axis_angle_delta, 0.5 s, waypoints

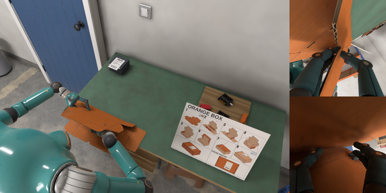R 427 3 25, 50 69 -52, -73 66 17, 79, tips 0 -49 146, 12 48 147, -12 48 147. L 453 113 62, -4 -89 -45, 78 -31 55, 0, tips 0 13 143, 12 0 146, -12 -2 145. Base. Camera -62 -530 1161, 56 27 -79, 44 -90 1

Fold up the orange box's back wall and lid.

right position: 0.0 0.0 -0.5; rotation: -0.69 0.71 0.15 7.3; gripper: 7.9; thumb: 0.0 0.0 0.0; index: 0.0 0.0 -0.1; middle: 0.0 0.0 0.0
left position: 2.6 -0.2 1.9; rotation: -0.21 0.88 0.43 17.0; thumb: 0.0 -1.9 -0.9; index: 0.0 1.9 -1.2; middle: 0.0 2.2 -1.4
base: 0.0 0.0 0.0
